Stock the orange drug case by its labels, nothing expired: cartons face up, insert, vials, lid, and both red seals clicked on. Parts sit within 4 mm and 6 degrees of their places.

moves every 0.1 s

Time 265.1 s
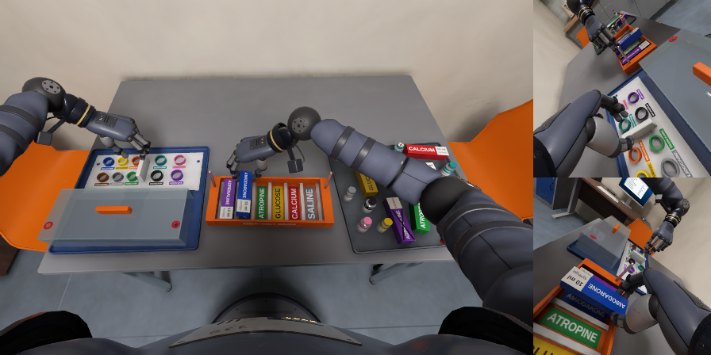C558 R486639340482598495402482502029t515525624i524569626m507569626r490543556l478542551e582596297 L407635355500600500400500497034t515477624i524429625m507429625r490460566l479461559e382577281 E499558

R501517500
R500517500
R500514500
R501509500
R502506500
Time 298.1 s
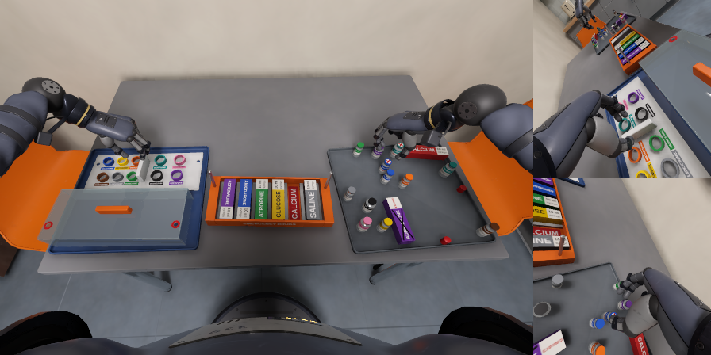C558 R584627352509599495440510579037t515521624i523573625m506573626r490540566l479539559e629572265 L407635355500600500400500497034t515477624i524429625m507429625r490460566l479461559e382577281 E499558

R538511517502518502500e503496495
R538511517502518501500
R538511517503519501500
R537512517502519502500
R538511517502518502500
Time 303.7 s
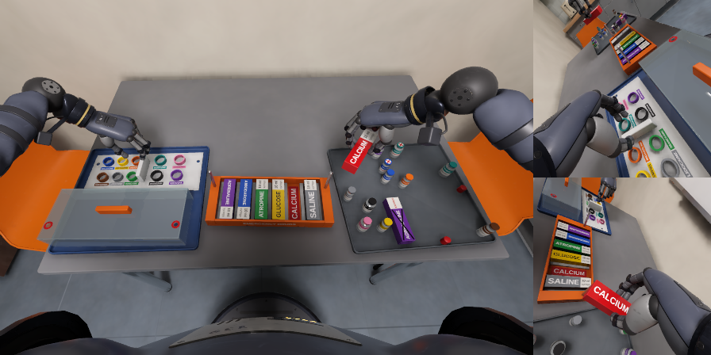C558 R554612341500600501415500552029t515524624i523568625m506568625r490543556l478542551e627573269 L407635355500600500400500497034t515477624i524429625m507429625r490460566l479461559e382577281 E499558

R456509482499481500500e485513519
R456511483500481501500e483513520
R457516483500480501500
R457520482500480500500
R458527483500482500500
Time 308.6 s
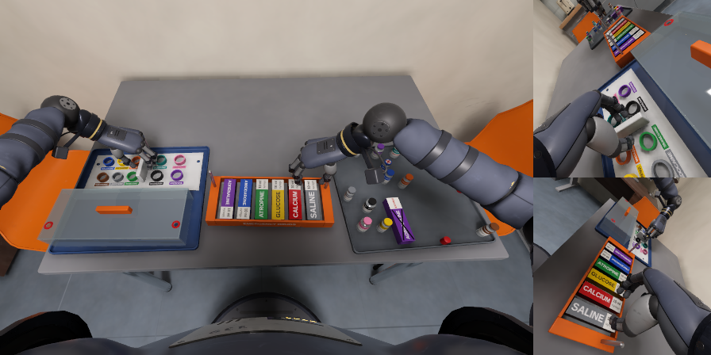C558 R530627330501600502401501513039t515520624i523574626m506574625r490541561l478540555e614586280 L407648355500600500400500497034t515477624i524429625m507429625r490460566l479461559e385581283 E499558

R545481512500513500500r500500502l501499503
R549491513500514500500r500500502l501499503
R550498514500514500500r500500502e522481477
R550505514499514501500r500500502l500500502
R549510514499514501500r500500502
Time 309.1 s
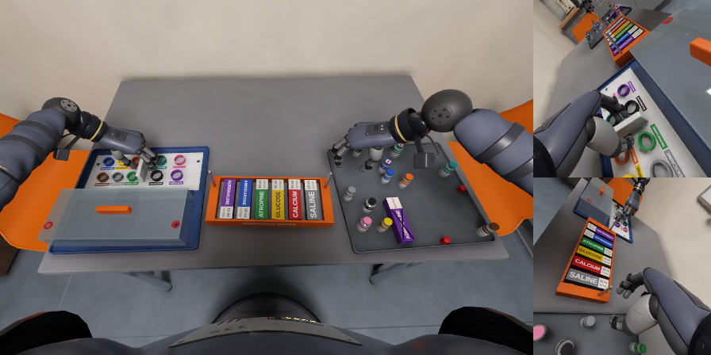C558 R556623338500600501407500537039t515520624i523574626m506574625r490541564l479538558e627576268 L407648355500600500400500497034t515477624i524429625m507429625r490460566l479461559e385582282 E499558

R548514513500514500500
R548516513500514500500r500500501 L500500500
R546518512500514500500
R544520512500513500500
R538519510500511499500
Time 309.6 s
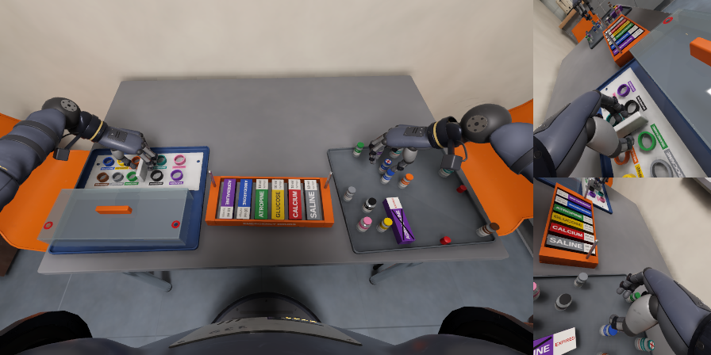C558 R581632344500600500420500560039t515520624i523574626m506574625r490541566l478539559e631572260 L407648355500600500400500497034t515477624i524429625m507429625r490460566l479461559e385582282 E499558

R529516508500508500500
R516509505500504500500
hold
hold
hold
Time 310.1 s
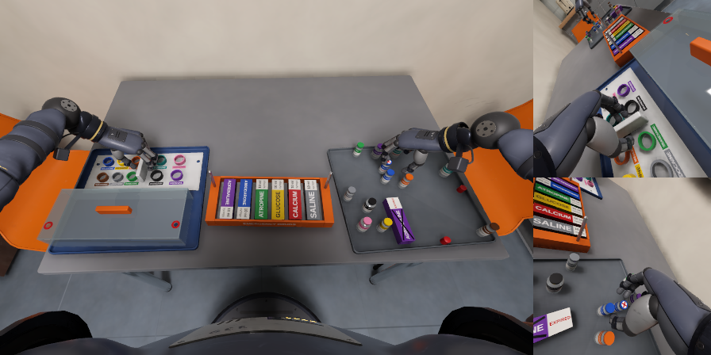C558 R589636347500600500425500566039t515520624i523574626m506574625r490541566l478539559e631573259 L407648355500600500400499497034t515477624i524429625m507429625r490460566l479461559e385582282 E499558

hold
hold
Rt500497501i500504501m500495498
Rt499487502i497515502m499483487
Rt499476501i495525500m499471467
Rt500473498i493525497m500477458
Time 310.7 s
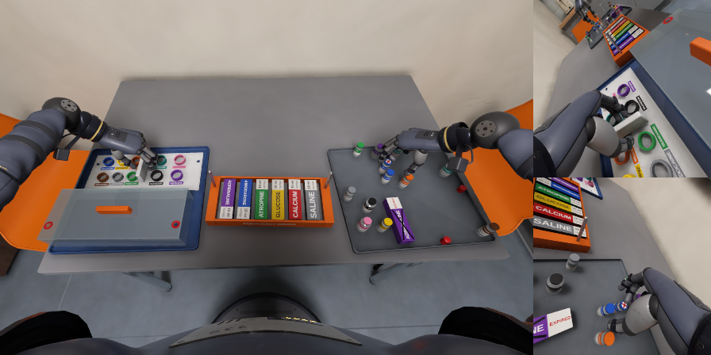C558 R589636347500600500424500566050t514508626i521589628m505555610r490541566l478539559e631573259 L407648355500600500400499497034t515477624i524429625m507429625r490460566l479461559e385582282 E499558

Rt500480497i494516496m501489465
Rt501490497m501498481
hold
hold
Rt500499500
hold
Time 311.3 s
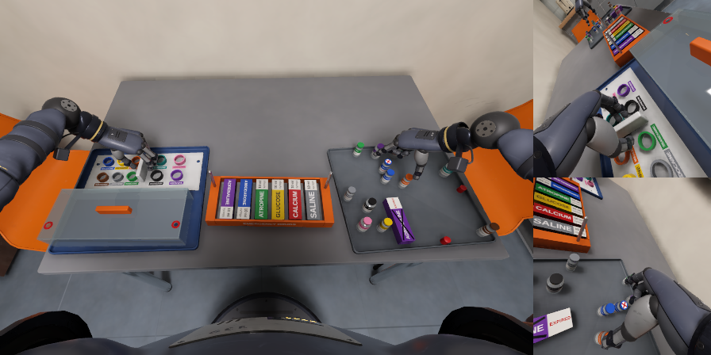C558 R589636347500600500424500566071t515488623i515605624m506544575r490541566l478539559e631573259 L407648355500600500400499497034t515477624i524429625m507429625r490460566l479461559e385582282 E499558

hold
hold
Lt500495500i500505500m500505500
hold
Lt500495500i500505500m500505500
Lt500495500i500505500m500505500
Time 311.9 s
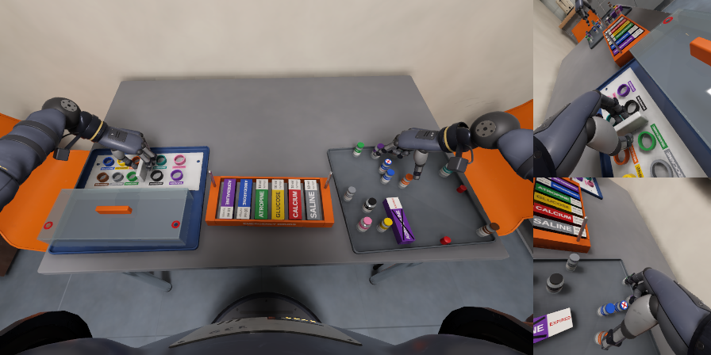C558 R589636347500600500424500566072t515488623i515605624m506544575r490541566l478539559e631573259 L407648355500600500400499497024t515473624i524434625m507434625r490460566l479461559e385582282 E499558

Lt500496500i500505500m500505500
Lt500496500i500505500m500505500
Lt500496500i500505500m500505500
Lt500496500i500505500m500505500
Lt500495500i500506500m500506500
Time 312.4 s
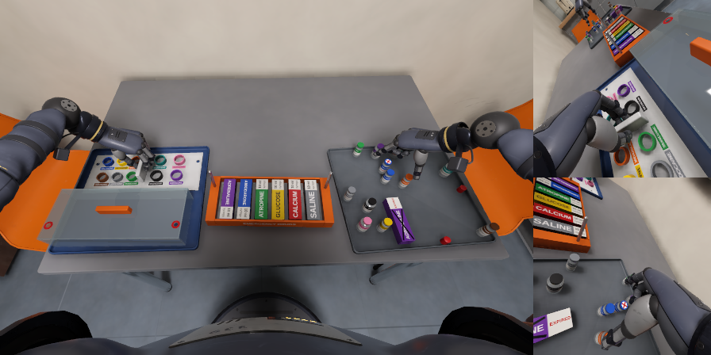C558 R589636347500600500424500566072t515488623i515605624m506544575r490541566l478539559e631573259 L407648355500600500400500497012t515467624i524440626m507440626r490460566l479461559e385582282 E499558

Lt500495500i500504500m500503500
Lt500494498i499503499m499503498r500500499
Lt501487495i498505497m499505496r500500497l500500498
Lt502480492i498508496m499509495
Lt502482493m499508496r500500497l501500497
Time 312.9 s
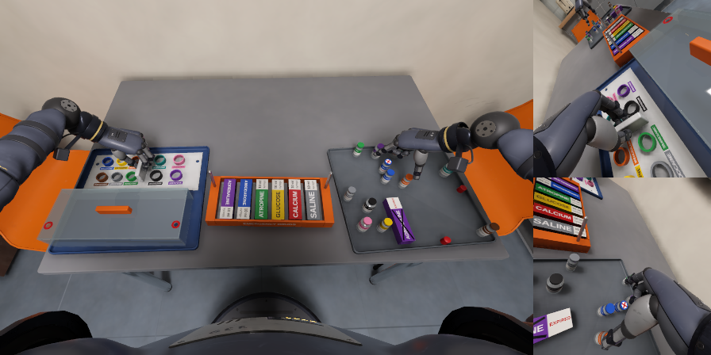C558 R589636346500600500424500566072t515488623i515605624m506544575r490541566l478539559e631573259 L407649355499600500400499497007t515465624i523443625m506443625r490460564l479461558e385582282 E499558

L500496500t502482494i499509497m499509497r500500497
L500489500m499509496r500500497l501499497
L501478500m500509496r500500497
L503463500
L506453498r500499497l500500498
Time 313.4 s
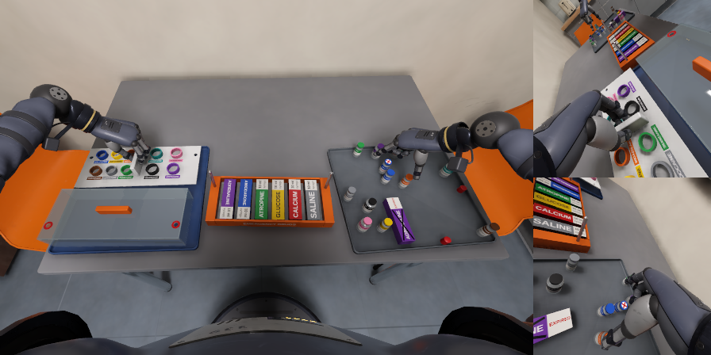C558 R589636346500600500424500566072t515488623i515605624m506544575r490541566l478539559e631573259 L408637355499600500400499497007t515465624i524443625m506443625r490460560l479460554e382579281 E499558

L511449497
L519451494e489483495
L528457492500501499500r500499498l500499498e491484497
L536465490
L543474488
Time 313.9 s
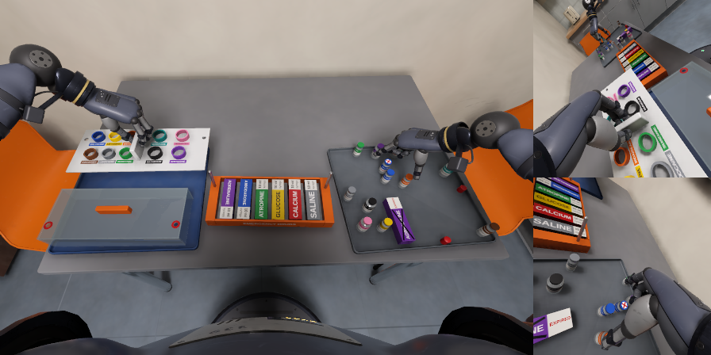C558 R589636347500600500424500566072t515488623i515605624m506544575r490541566l478539559e631573259 L422614351500600500400500498007t515465624i524443625m507443625r490458557l479459551e377571279 E499558

L548482487r499499499l500499499
L550489486500501499500
L550493486
L550497486499501499500
L551500486
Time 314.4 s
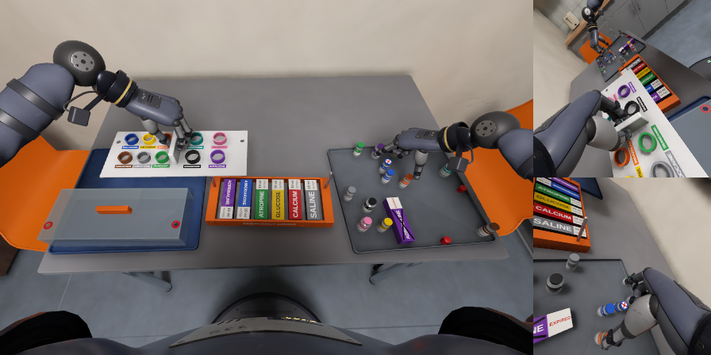C558 R589636347500600500424500566072t515488623i515605624m506544575r490541566l478539559e631573259 L448610343500600499400500499007t515465624i524443625m507443625r490458556l478458551e380573282 E499558

L551503486500501499500e513507513
L551504486e515507514
L550504485e518509515
L550505485500501499500e520510516
L550507486
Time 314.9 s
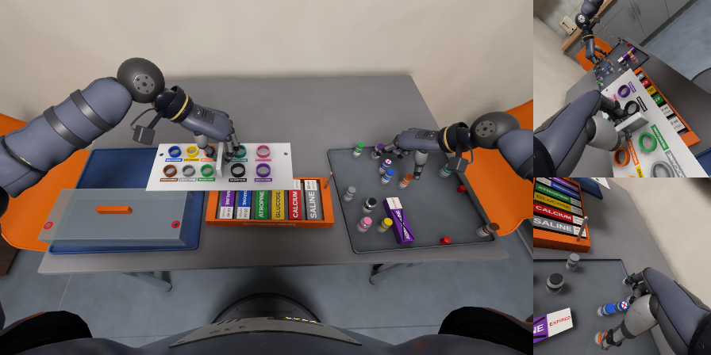C558 R589636347500600500424500566072t515488623i515605624m506544575r490541566l478539559e631573259 L473613336501600499400501500007t515465624i524443625m507443625r490458556l478458551e389578290 E499558

L550507486
L550506486500501499500
L547505487
L540504488
L529502491
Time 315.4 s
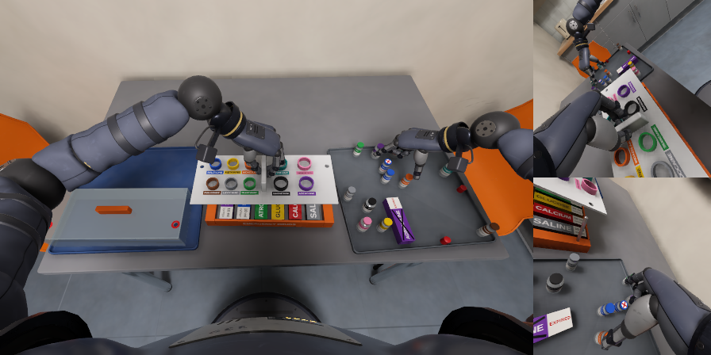C558 R589636346500600500424500566072t515488623i515605624m506544575r490541566l478539559e631573259 L500617329502600499400502501007t515465624i524443625m507443625r490458556l478458551e404583298 E499558

L514500496501501500500
hold
hold
hold
hold
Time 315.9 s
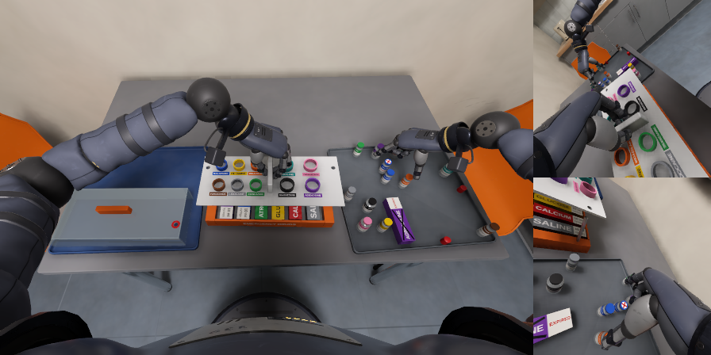C558 R589636347500600500424500566072t515488623i515605624m506544575r490541566l478539559e631573259 L502617328502600500400502502007t515465624i524443625m507443625r490458556l478458551e407584300 E499558

Rt500511501i500494501 L500504499501500500500
Rt500516501i500489501 L500508499
Rt500515501i500487501 L500510500501500500500
Rt500513500i500487500 L500509501
Rt500514500i500487500 L500509500
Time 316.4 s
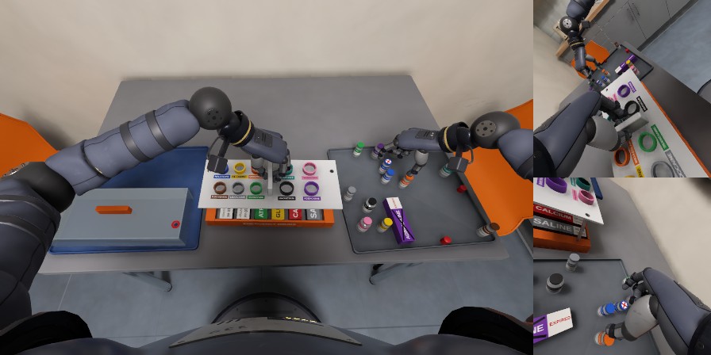C558 R589636346500600500424500566044t515507624i515588625m506544575r490541566l478539559e631573259 L502622328502600501400502502007t515465624i524443625m507443625r490458556l478458551e407586298 E499558

Rt500514500i500488500 L500509499
Rt500512500i500487500 L500506499
Rt500510500i500488500
Rt500500499i500497500m500500499
Rt500505499i500494499m500500498r500500498l501501499
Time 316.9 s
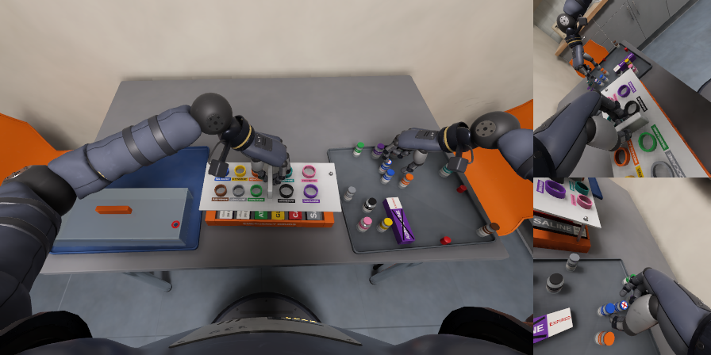C558 R589636347500600500424500566022t515521624i515573625m506543574r490541566l478539559e631573259 L502624328502600501400502502007t515465624i524443625m507443625r490458556l478458551e407587298 E499558

Rt500502500i500497500m500501500r500500501l501500500
Rm500500501
Rt500499500m500500501r500500501l500500501
Rt500501500 L500500500
Rt500503499i500496499 L500509500
Rt501508499i501492498m500500497r500500497l500500498 L500519500
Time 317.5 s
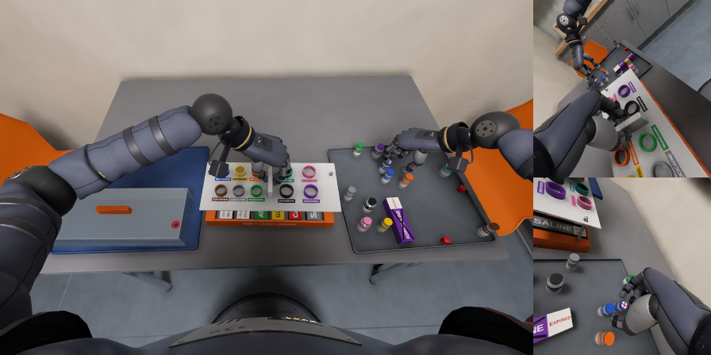C558 R589636347500600500424500566018t515524624i515570625m506543574r490541566l479539560e631573259 L502624328502600502400502502007t515465624i524443625m507443625r490458556l478458551e407588297 E499558

Rt500501500i500499500m500501500r500499500l500500499 L500526500
Rt500503500i500497500m500500499r500500499 L500527499
Rt499496501i499504501m500500502r500500502l500500501 L500523499
L499518500
L500512500
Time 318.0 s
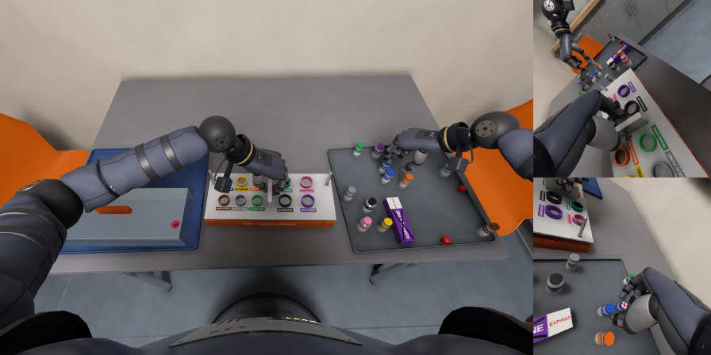C558 R589636347500600500424500566014t515527624i515567625m506544573r490540566l478539559e631573259 L502638328502600501400502502007t515465624i524443625m507443625r490458556l478458551e408593294 E499558

L500507499
L500503499
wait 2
Lt501491497i499505498m500504498
Lt500501500i500501500m500501500
Lt500502500i500498500m500499500
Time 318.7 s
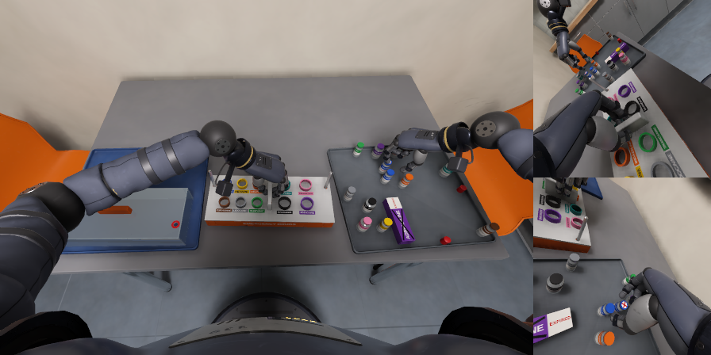C558 R589636347500600500424500566017t515525624i515569625m506544574r490540566l478539559e631573259 L502640328502600501400502502008t516466624i524443625m507442625r490458556l478458551e408594294 E499558

Lt500502500i500497500m500497500
Lt500503500i500496500m500496500
Lt500507500i500492500m500492500r500501502l500501501
Lt500506500m500493500r501503503l501502505
L500500500r500501506l500501504
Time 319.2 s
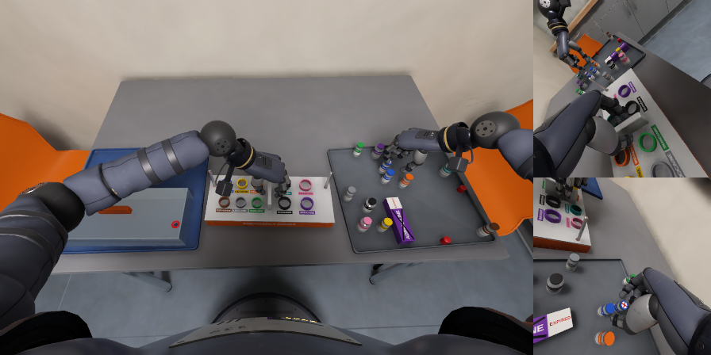C558 R589636347500600500424500566017t515525624i515569625m506544574r490540566l478539559e631573259 L502641328502600501400502502023t515473625i524435625m507435626r490459558l478459552e408594294 E499558

Lr500501504l501502504
Lr500500503l500501504
R500503499 L500493500r500500502l501501504
R500508498 L500480500r500500502e497489506
R500513498 L492471499500497500500r500500502
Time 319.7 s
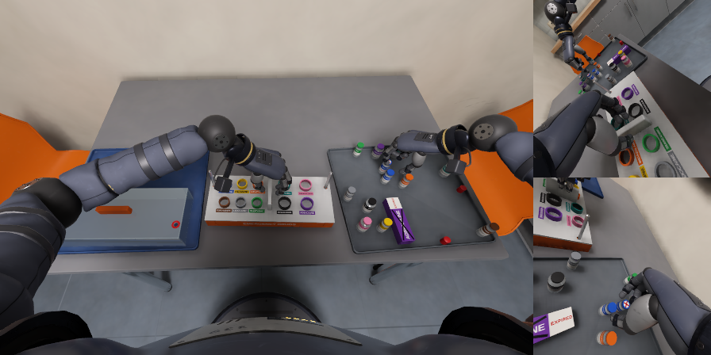C558 R589638346500600500424500565017t515525624i515569625m506544574r490540566l478539559e631573258 L502635328502600502400502502026t515474624i524433625m507433626r490460564l479461559e407592295 E499558

R500515499 L477470497500490500500r500500502l500500501
R500515500 L466475495500484500500r500500502
R500512500 L462482494500482500500
R499509500 L461489494499482500500
L462493495499482500500
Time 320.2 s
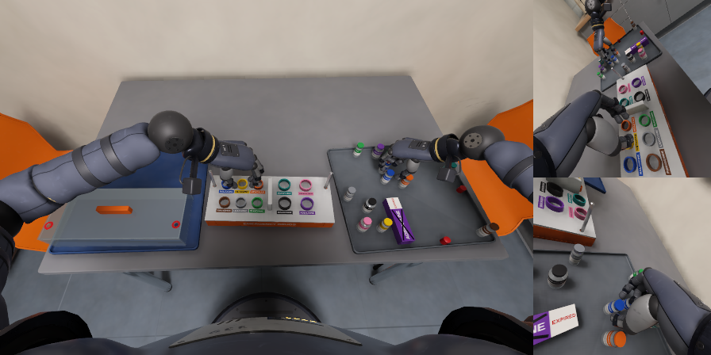C558 R589645346500600500424500565017t515525624i515569625m506544574r490540566l478539559e630577259 L484625326501600502404502472026t515474624i524433625m507433626r490460566l479461560e391586286 E499558

L462496495499482500500
L462498494499482500500
R500500499 L461499494500482500500
L462500494500483501500
L462501494499483501500
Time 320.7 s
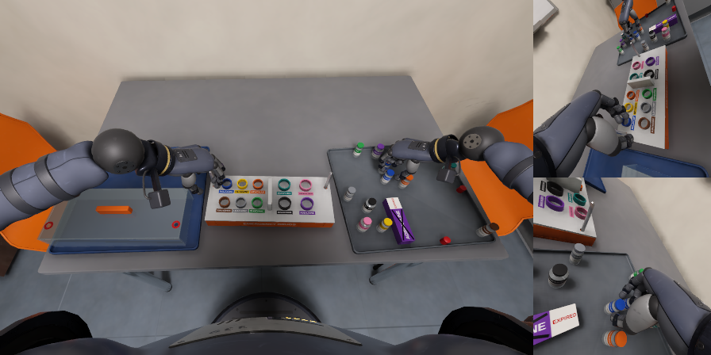C558 R589645346500600500424500565017t515525624i515569625m506544574r490540566l478539559e630577259 L465624323501600502417502445026t515474624i524433625m507433626r490460566l479461560e375579269 E499558

L462502495499482500500
L462502495500482500500
L462502494500482500500
L462502494500482500500
L462503495499482500500
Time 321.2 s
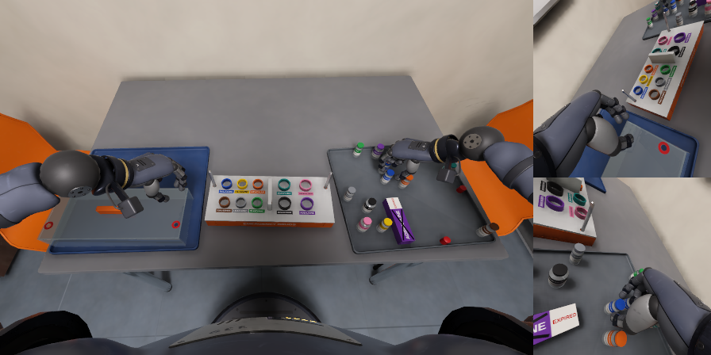C558 R589645346500600500424500565017t515525624i515569625m506544574r490540566l478539559e630577259 L442625320501600501443501418026t515474624i524433625m507433626r490460566l479461560e365567252 E499558

L462502495499482500500
L462502495500482501500
L462502494500482501500
L462501494499482500500
L462500494499482500500
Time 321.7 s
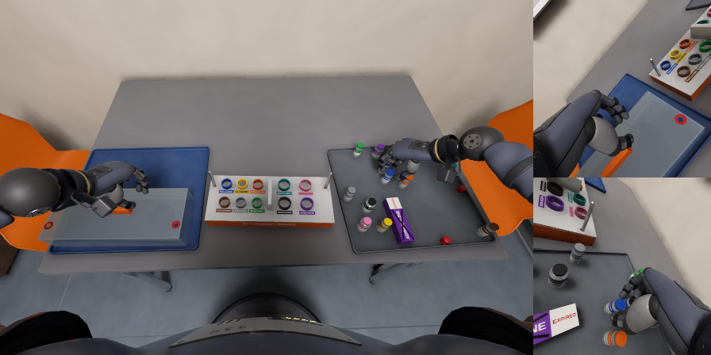C558 R589645346500600500424500565017t515525624i515569625m506544574r490540566l478539559e630577259 L421626317500600500474500404026t515474624i524433625m507433626r490460566l479461560e361551241 E499558

L462500494500482500500
L463498495500483500500
L466497495500484500500
L475497497500488500500
L488499499
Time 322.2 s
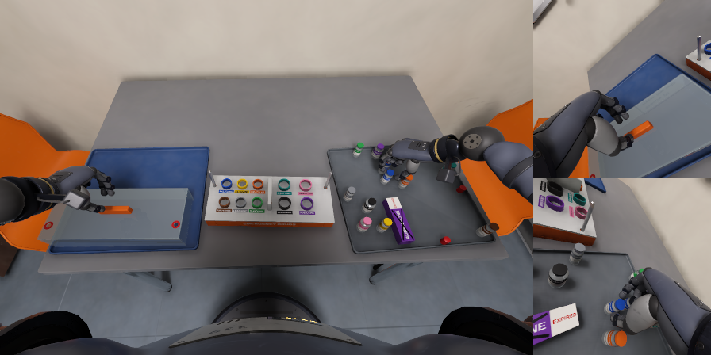C558 R589645346500600500424500565017t515525624i515569625m506544574r490540566l478539559e630577259 L405625315501600501500501400026t515474624i524433625m507433626r490460566l479461560e361537234 E499558

L497500500
L500500500499500501500
hold
L501500500500500500500
hold
hold
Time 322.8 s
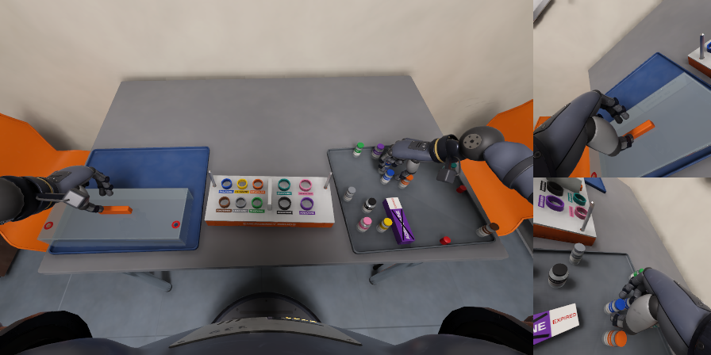C558 R589645346500600500424500565017t515525624i515569625m506544574r490540566l478539559e630577259 L404625315500600500501500400026t515474624i524433625m507433626r490460566l479461560e361537234 E499558

Rt500505500i500496500
hold
Rt500505500i500496500
Rt500504500i500496500
Rt500504500i500496500
Rt500504500i500496500
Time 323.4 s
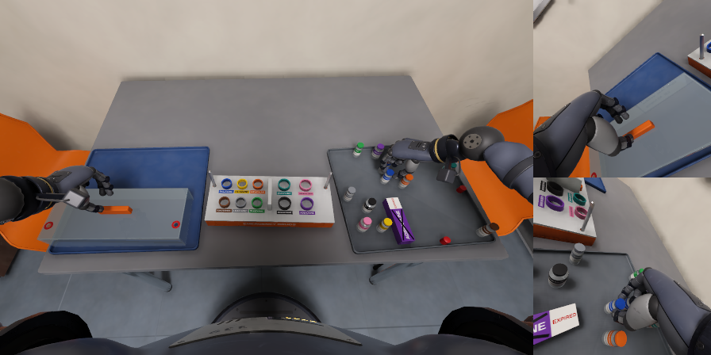C558 R589645346500600500424500565007t515531624i515563625m506544574r490540566l478539559e630577259 L404625315500600500501500400026t515474624i524433625m507433626r490460566l479461560e361537234 E499558

Rt500499500i500499500
Rt500504499i501496499m500500499r500500499
Rt501508497i502491497m500500497r500500497l501501498
Rt501512496i502489496
R500494500i501490497m500500497r500500497l501500497
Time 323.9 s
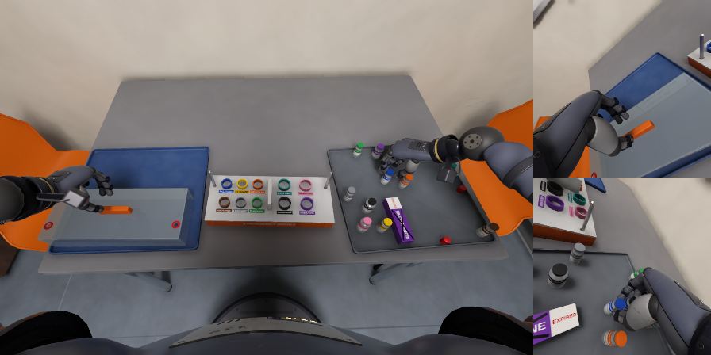C558 R589645346500600500424500565005t515533624i516561625m506544572r490540564l479540558e630577259 L404625315500600500501500400026t515474624i524433625m507433626r490460566l479461560e361537234 E499558

R500485500t501511497m500500497r500500497l500500498
R491477502m500500497r500500497l500500498
R474474504m500500497r500500497l500500498
R460476506m500500497r500500497l500501498
R452481507e492505519
